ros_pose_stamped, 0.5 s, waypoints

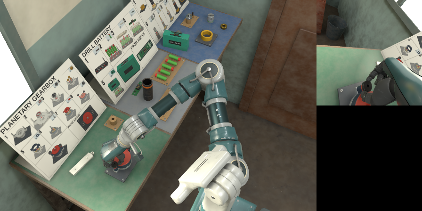R 477 -102 88, 1 0 -100, 70 72 1, 13, tips 15 26 124, 15 65 126, 7 43 74, -10 40 66, -22 39 59. Base. Camera 38 311 1265, 29 -51 -81, -88 -47 -2
pose: {position: {x: 0.4766, y: -0.1019, z: 0.0885}, orientation: {x: 0.375, y: 0.927, z: 0.003, w: 0.003}}
gripper: {position: 0.0127}
thumb: {thumb_x: 0.0150, thumb_y: 0.0262, thumb_z: 0.1242}
index: {index_x: 0.0153, index_y: 0.0646, index_z: 0.1256}
middle: {middle_x: 0.0066, middle_y: 0.0434, middle_z: 0.0737}
ring: {ring_x: -0.0099, ring_y: 0.0400, ring_z: 0.0656}
little: {little_x: -0.0216, little_y: 0.0393, little_z: 0.0594}
base: {forward: 0.0000, left: 0.0000, turn_left: 0.000}

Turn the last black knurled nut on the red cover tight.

pose: {position: {x: 0.4756, y: -0.1029, z: 0.0872}, orientation: {x: 0.593, y: 0.805, z: 0.002, w: 0.001}}
gripper: {position: 0.0000}
thumb: {thumb_x: 0.0170, thumb_y: 0.0442, thumb_z: 0.1192}
index: {index_x: 0.0183, index_y: 0.0486, index_z: 0.1196}
middle: {middle_x: 0.0067, middle_y: 0.0435, middle_z: 0.0685}
ring: {ring_x: -0.0099, ring_y: 0.0400, ring_z: 0.0609}
little: {little_x: -0.0205, little_y: 0.0393, little_z: 0.0560}
base: {forward: 0.0000, left: -0.0001, turn_left: 0.000}
